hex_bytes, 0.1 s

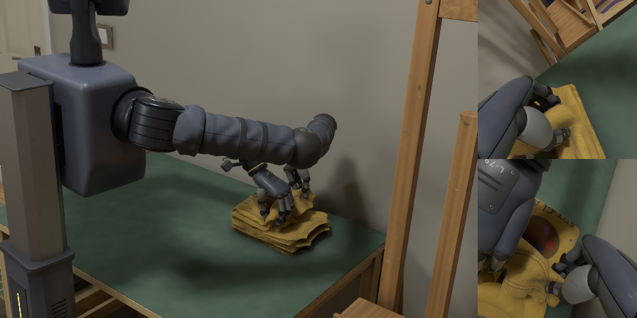R 199 758 1597, 20 97 -17, -72 26 64, 7, tips 15 30 125, 21 51 126, 3 51 127, -13 48 122, -27 49 109. L 118 786 1488, 7 100 -6, -81 9 58, 24, tips 15 -25 125, 21 -64 125, 4 -62 126, -12 -62 122, -28 -64 109. Base. Camera 858, 1 38 93, 100 -3 0

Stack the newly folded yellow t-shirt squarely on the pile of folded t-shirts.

800800800800800800FFF8008008008008008008008008008008008008008008007FE8117FC800800800DCF8017F28018008167F88008137F58008138017FF817800800800800
